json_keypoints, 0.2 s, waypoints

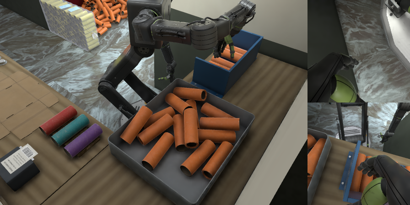R 413 -168 1027, 18 -47 -86, -70 56 -45, 80, tips 15 0 124, 21 95 126, 4 94 125, -12 95 122, -28 96 106. L 37 344 354, -68 15 -72, -73 -9 67, 96, tips 15 12 123, 21 -106 124, 4 -106 125, -13 -107 122, -28 -104 102. Base. Camera 308 -1179 1685, -16 68 -71, 97 22 -1
{"right": {"points": [391.0, -112.2, 1130.6, 447.8, -196.2, 1049.4, 378.2, -140.4, 1004.4], "thumb": [14.9, -0.4, 124.5], "index": [21.2, 94.7, 125.7], "middle": [3.8, 94.2, 125.1], "ring": [-12.3, 95.3, 121.8], "little": [-27.7, 96.1, 106.4]}, "left": {"points": [118.2, 326.2, 440.6, -5.7, 338.6, 393.3, 79.4, 349.3, 315.2], "thumb": [15.1, 12.0, 123.1], "index": [21.1, -105.7, 124.2], "middle": [4.0, -106.2, 125.3], "ring": [-12.5, -106.9, 121.5], "little": [-28.1, -104.4, 102.2]}, "base": [0.0, 0.0, 0.000]}

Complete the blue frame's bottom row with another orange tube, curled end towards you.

{"right": {"points": [385.5, -169.3, 1135.5, 411.6, -263.8, 1050.1, 364.6, -186.1, 1008.3], "thumb": [14.7, 0.3, 125.0], "index": [21.2, 94.8, 125.7], "middle": [3.9, 94.2, 125.5], "ring": [-12.9, 95.9, 121.5], "little": [-27.6, 96.3, 106.5]}, "left": {"points": [118.3, 326.3, 440.5, -5.5, 338.8, 392.9, 79.8, 349.6, 315.0], "thumb": [15.0, 12.0, 123.1]}, "base": [-0.1, 0.1, 0.000]}
